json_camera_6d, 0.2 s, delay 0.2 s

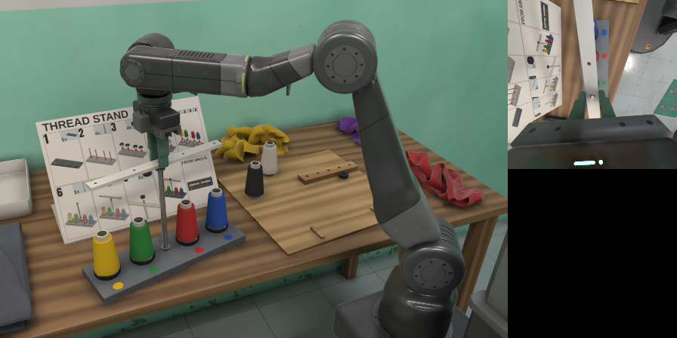R -201 -22 1063, -3 87 50, 65 40 -65, 24. Base. Camera 777, 3 -87 -50
{"arm": {"position": [-0.201, -0.022, 1.063], "rotation": [0.761, -0.301, 0.574, 0.648, 0.398, -0.650], "gripper": 0.024}, "base": [0.000, 0.000, 0.000]}

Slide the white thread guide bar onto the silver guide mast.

{"arm": {"position": [-0.201, -0.015, 1.066], "rotation": [0.761, -0.302, 0.574, 0.648, 0.397, -0.650], "gripper": 0.017}, "base": [0.000, 0.000, 0.000]}
